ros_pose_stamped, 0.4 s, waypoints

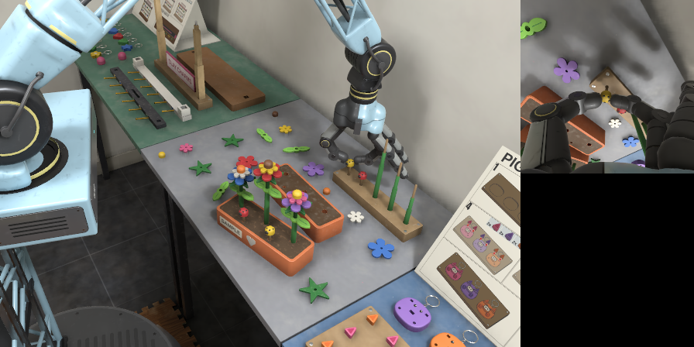R 741 128 68, -1 0 -100, 89 -46 -1, 12, tips 0 -21 158, 30 122 159, 0 15 160, -30 122 159. Camera 276 -736 794, 21 75 -63, 97 -25 2
pose: {position: {x: 0.7408, y: 0.1282, z: 0.0678}, orientation: {x: -0.855, y: -0.518, z: 0.002, w: 0.002}}
gripper: {position: 0.0121}
thumb: {thumb_x: 0.0000, thumb_y: -0.0208, thumb_z: 0.1583}
index: {index_x: 0.0303, index_y: 0.1218, index_z: 0.1592}
middle: {middle_x: 0.0000, middle_y: 0.0147, middle_z: 0.1598}
ring: {ring_x: -0.0303, ring_y: 0.1218, ring_z: 0.1592}

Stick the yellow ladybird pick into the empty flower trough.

pose: {position: {x: 0.7413, y: 0.1290, z: 0.1355}, orientation: {x: -0.855, y: -0.518, z: 0.002, w: 0.002}}
gripper: {position: 0.0000}
thumb: {thumb_x: 0.0000, thumb_y: -0.0148, thumb_z: 0.1553}
index: {index_x: 0.0303, index_y: 0.1089, index_z: 0.1686}
middle: {middle_x: 0.0000, middle_y: 0.0074, middle_z: 0.1560}
ring: {ring_x: -0.0303, ring_y: 0.1089, ring_z: 0.1686}
